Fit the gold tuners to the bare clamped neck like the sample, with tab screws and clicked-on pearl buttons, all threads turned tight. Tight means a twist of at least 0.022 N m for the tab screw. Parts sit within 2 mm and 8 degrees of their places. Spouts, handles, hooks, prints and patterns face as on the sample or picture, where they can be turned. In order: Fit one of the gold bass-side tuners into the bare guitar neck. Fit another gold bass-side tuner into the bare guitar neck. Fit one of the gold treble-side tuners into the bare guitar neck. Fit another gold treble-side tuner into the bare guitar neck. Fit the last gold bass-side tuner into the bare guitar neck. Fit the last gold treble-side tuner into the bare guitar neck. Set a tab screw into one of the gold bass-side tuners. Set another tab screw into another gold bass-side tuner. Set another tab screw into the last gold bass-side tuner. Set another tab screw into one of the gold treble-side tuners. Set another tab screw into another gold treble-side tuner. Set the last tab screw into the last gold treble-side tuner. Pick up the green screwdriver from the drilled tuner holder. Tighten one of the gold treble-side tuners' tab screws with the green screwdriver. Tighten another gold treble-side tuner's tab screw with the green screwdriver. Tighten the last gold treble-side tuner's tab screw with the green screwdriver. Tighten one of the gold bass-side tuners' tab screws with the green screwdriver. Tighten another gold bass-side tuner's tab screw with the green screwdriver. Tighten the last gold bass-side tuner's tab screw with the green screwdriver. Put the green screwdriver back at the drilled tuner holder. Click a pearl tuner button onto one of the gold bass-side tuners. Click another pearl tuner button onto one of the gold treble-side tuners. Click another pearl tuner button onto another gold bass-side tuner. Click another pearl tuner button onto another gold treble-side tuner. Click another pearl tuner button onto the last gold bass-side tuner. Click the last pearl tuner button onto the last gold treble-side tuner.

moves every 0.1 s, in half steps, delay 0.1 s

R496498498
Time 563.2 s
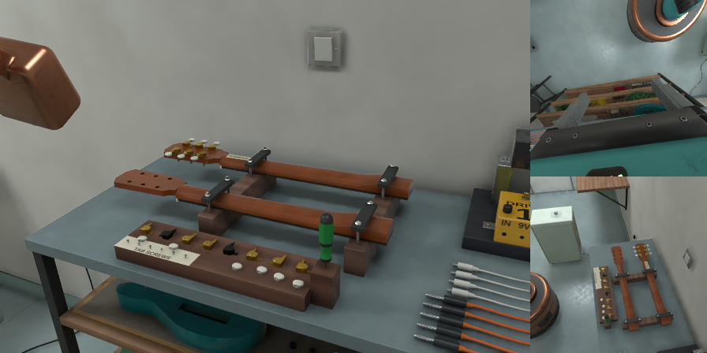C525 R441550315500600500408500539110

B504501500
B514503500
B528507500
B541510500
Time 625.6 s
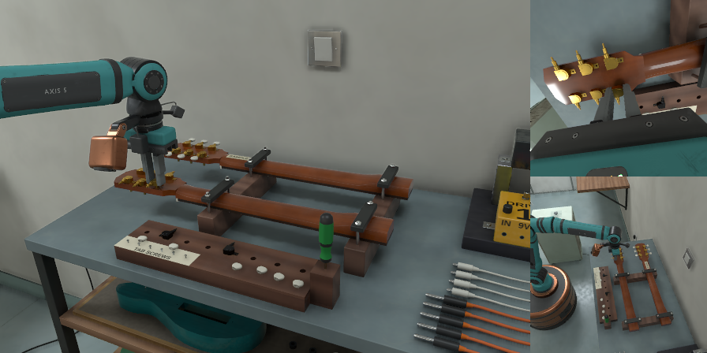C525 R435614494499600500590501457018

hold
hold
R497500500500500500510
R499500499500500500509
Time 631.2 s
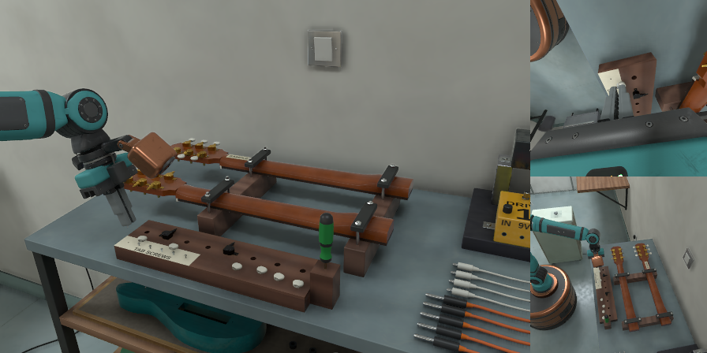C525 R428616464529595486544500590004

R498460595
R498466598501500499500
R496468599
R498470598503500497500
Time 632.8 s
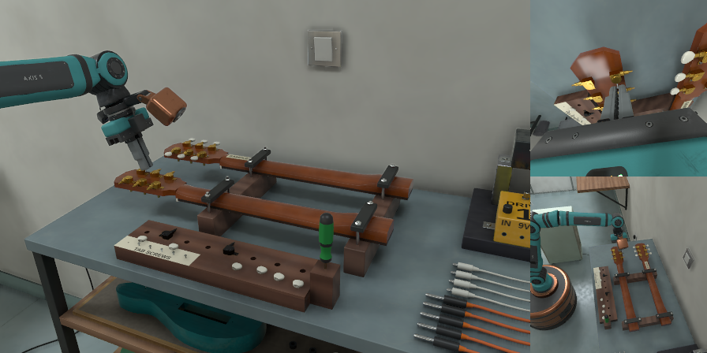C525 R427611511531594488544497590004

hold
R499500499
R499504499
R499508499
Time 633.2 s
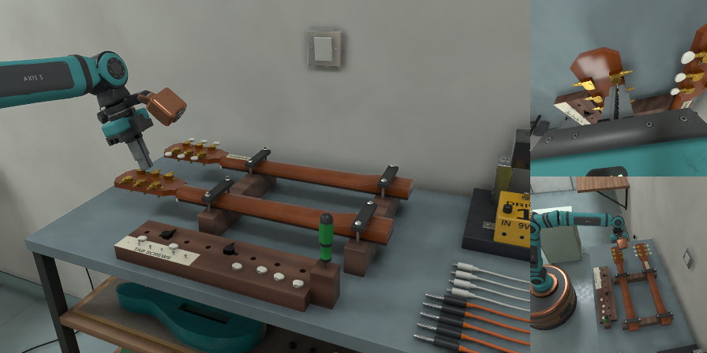C525 R427611511531594488544497590004

R499510499
hold
hold
hold
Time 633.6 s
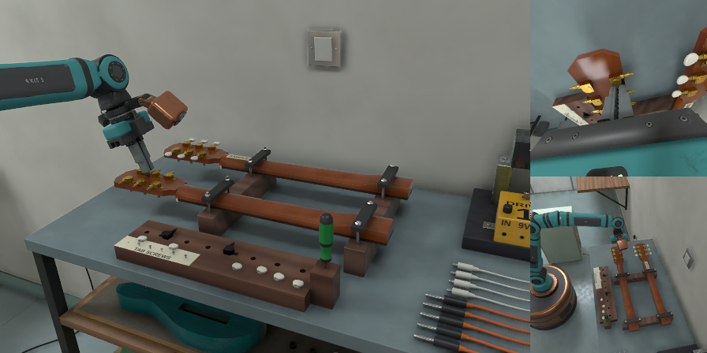C525 R427613511531594489544497590004

R497500500500500500510
hold
hold
hold
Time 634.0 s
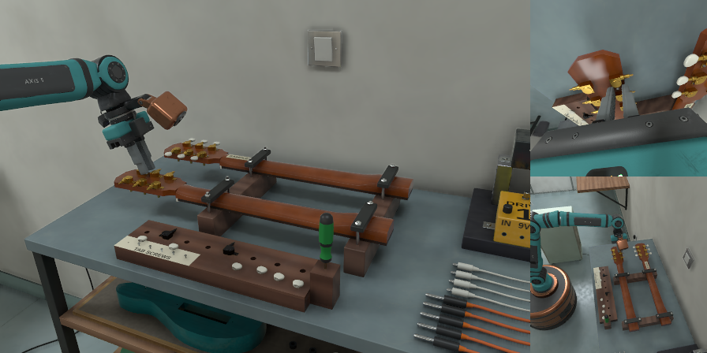C525 R427613511531594488544497590014

R500486494
R499468490500502500500
R501458466500510500500
R505466432500522500500
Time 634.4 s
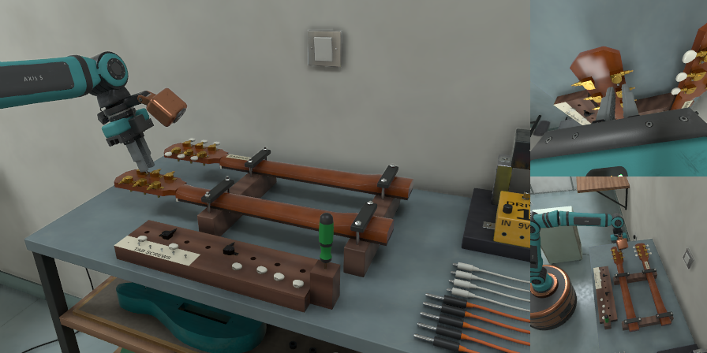C525 R427609509531594488545497589014

R509482401499532501500
R509500389499536501500
R510512387499536501500
R510520387499534501500
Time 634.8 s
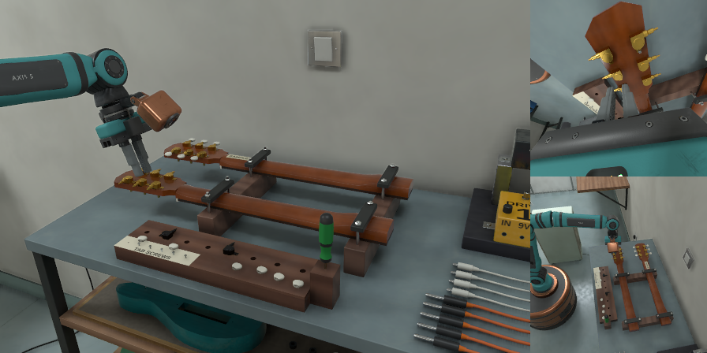C525 R429608490527595481563497577014

R510522387497534503500
R510524387497536503500
R510526387497536503500
R510530387499536501500
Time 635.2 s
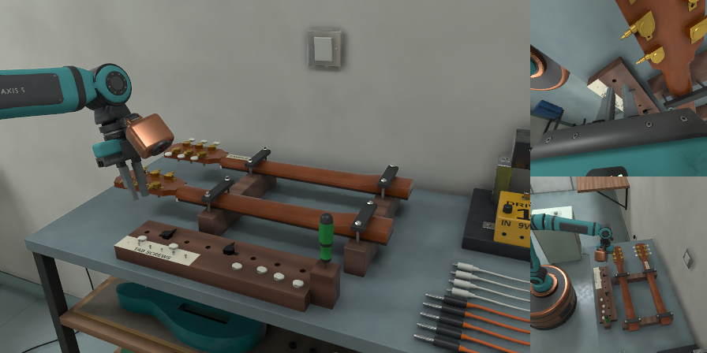C525 R432613469520595475579499561014

R508536400497532500500
R506542421497526500500
R503542448497518500500
R501536472499510501500
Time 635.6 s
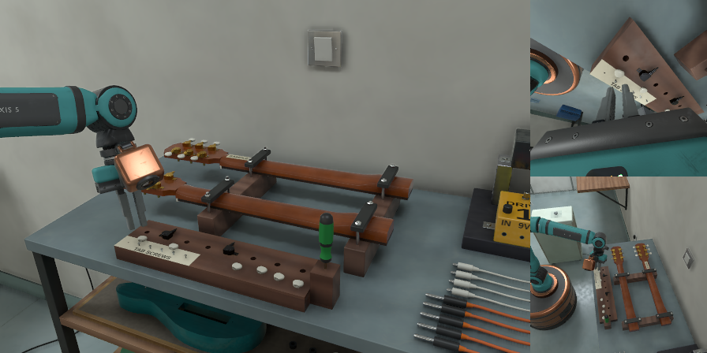C525 R433621454515595471589500546014

R499524487
R497512497
hold
hold
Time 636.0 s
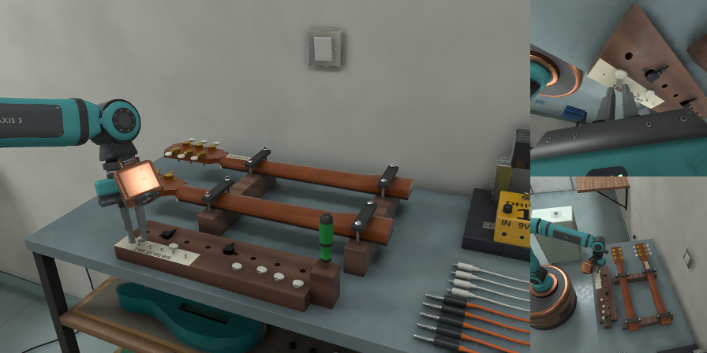C525 R433624453514595471589501545014

hold
R499502499
R499506499
R499508499
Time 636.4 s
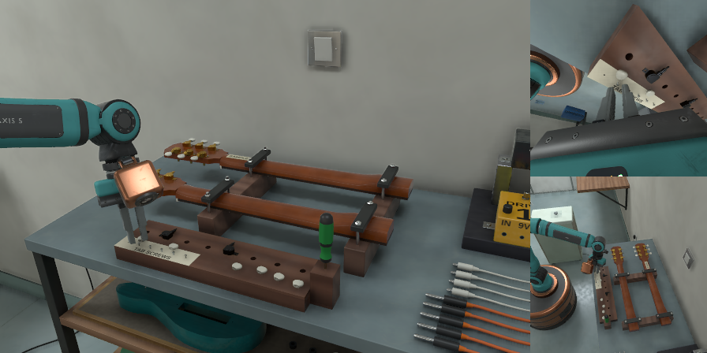C525 R433625453514595471589501545014

R499506499
hold
R497500500
R497498500500500500487
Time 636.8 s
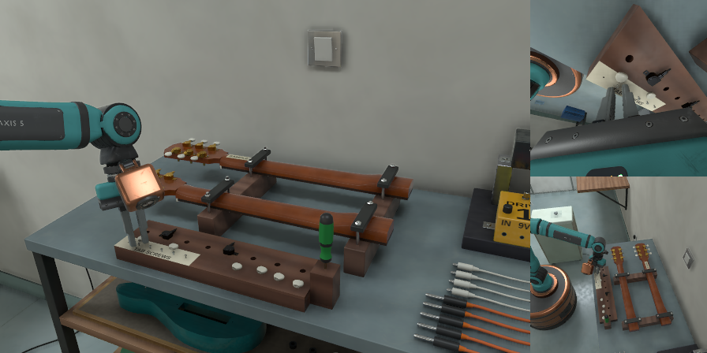C525 R434626453514595471589501545014

hold
hold
hold
hold
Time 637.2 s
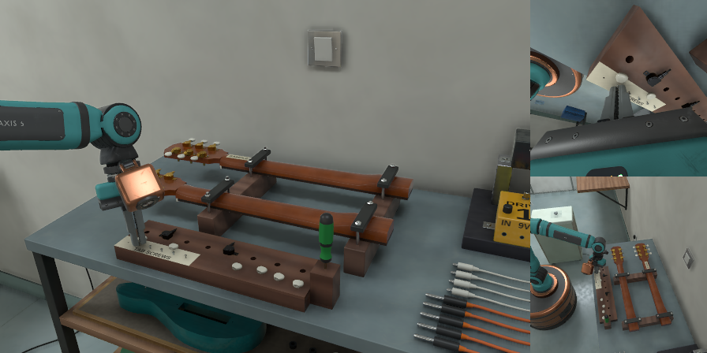C525 R433626453514595471589501545004

hold
R499490499
R497480500
R498464510501496499500
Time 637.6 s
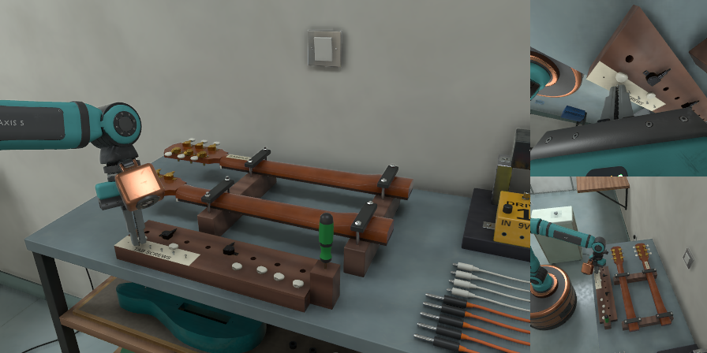C525 R433625453514595471589501545004

R500452524501490499500
R502446550500480500500
R501446572500472500500
R502452591500468500500
